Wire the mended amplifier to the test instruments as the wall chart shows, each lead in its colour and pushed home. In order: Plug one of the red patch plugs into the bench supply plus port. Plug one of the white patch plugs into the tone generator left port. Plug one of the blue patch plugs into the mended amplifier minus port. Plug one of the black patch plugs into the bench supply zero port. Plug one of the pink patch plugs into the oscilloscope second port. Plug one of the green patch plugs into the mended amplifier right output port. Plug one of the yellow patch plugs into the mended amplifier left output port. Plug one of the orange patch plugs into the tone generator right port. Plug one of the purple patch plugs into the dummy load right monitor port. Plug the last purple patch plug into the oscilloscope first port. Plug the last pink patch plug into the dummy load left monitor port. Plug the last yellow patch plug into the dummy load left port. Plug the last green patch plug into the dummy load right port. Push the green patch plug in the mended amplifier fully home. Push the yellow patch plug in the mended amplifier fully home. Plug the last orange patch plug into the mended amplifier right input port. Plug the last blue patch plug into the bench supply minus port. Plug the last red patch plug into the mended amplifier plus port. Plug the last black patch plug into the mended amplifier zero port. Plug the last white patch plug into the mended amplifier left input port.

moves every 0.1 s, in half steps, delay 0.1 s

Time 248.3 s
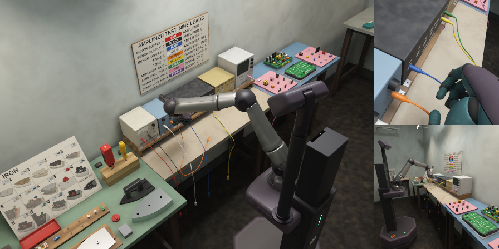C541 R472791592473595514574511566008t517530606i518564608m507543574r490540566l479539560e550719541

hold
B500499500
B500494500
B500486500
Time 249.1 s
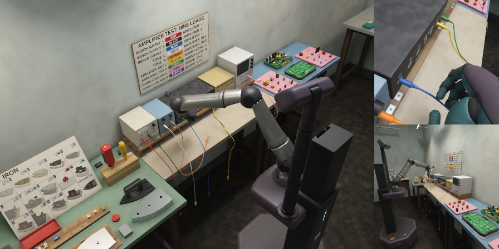C541 R480791598473595514574511566008t517530606i518564608m507543574r490540566l479539560e557719546

B498445500
B498439499
B498435499
B498432500
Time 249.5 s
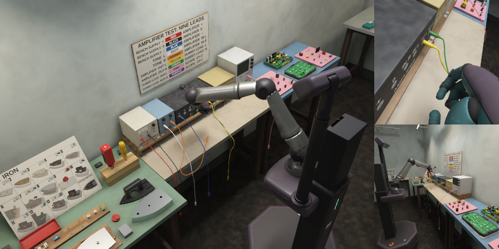C541 R499791614473595514574511566008t517530606i518564608m507543574r490540566l479539560e575719561

B497430500
B497429500
B498430500
B498432500
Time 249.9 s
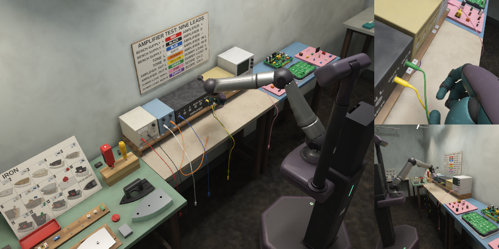C541 R523791633473595514574511566008t517530606i518564608m507543574r490540566l479539560e598719579

B498435500
B498440500
B498445499
B498452499
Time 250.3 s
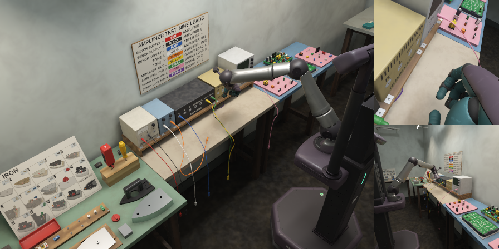C541 R544791650473595514574511566008t517530606i518564608m507543574r490540566l479539560e620719597

B498459500
B499467500
B499476500
B500486500
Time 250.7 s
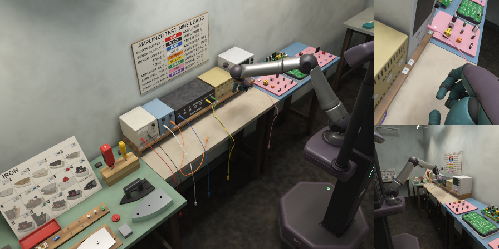C541 R557791660473595514574512566008t517530606i518564608m507543574r490540566l479539560e634719608

B500494500
hold
hold
hold
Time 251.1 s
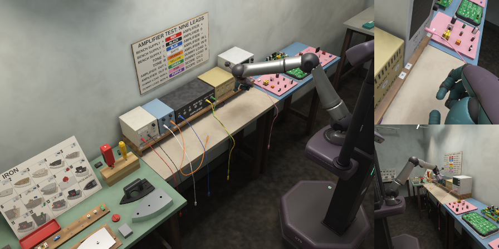C541 R559791662473595514574511566008t517530606i518564608m507543574r490540566l479539560e637719611

hold
hold
R509498491499486496500
R514500480501472492500
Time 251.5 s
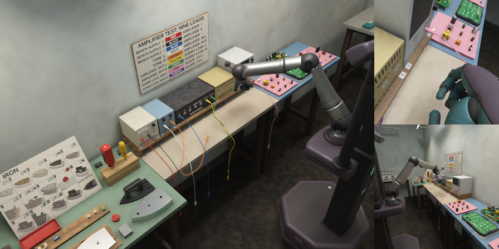C541 R559791661473595514574511567008t517530606i518564608m507543574r490540566l479539560e637719610

R520500471501460490500
R522500467502454488500
R522500467502452488500
R522500465500452486500
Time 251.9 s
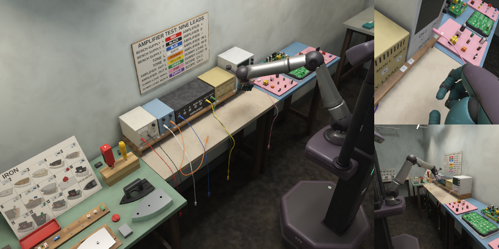C541 R562791657476597509557506582008t517530606i518564608m507543574r490540566l479539560e643714608

R522500467500452486500
R522500467500452486500
R522500467502452488500
R520500465502452488500
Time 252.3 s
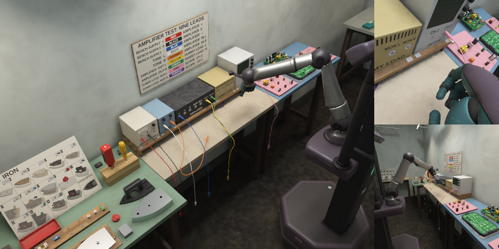C541 R565792651482598504534502594008t517530606i518564608m507543574r490540566l479539560e649710605

R520502467502452488500e539482487
R518506467502452488500e535484489
R514512468505452489500
R512516468507452491500
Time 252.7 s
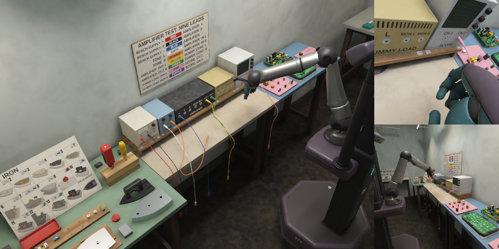C541 R568792647487599502512500599008t517530606i518564608m507543574r490540566l479539560e654708603

R508520471507452493500
R506524471507452495500
R505528473510452497500
R505530473510452497500
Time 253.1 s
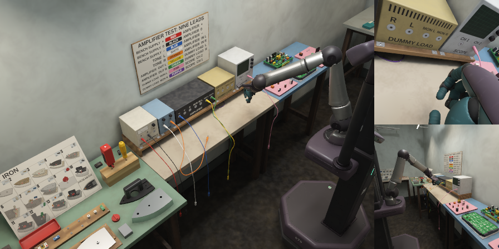C541 R569796642491600503486496599008t517530606i518564608m507543574r490540566l479539560e658706601

R505530473510452497500
R505530473510452497500
R503530473510452499500
R505532473512452498500
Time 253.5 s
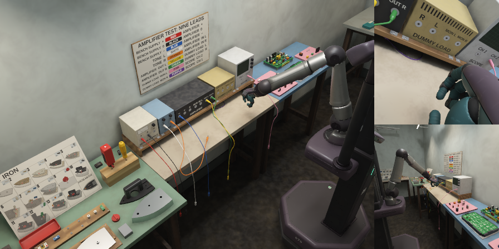C541 R569801638492599507458490590008t517530606i518564608m507543574r490540566l479539560e661704598

R505532473510452499500
R505530473510454497500
R506520481508468497500
hold
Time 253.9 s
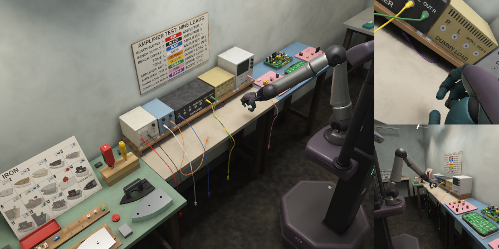C541 R569806634491599510439487578008t517530606i518564608m507543574r490540566l479539560e662704598

R503502496502492500500
R502500498
hold
hold
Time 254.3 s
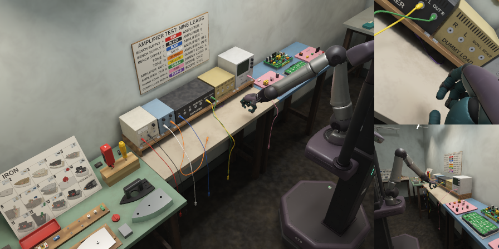C541 R569807633491599511435486574008t517530606i518564608m507543574r490540566l479539560e662704597

hold
Rt505502502i499504503m500500502
Rt527515502i497524509m499500516r500499508l500500502
Rt543533494i502554505m497531546r498512538l499501517
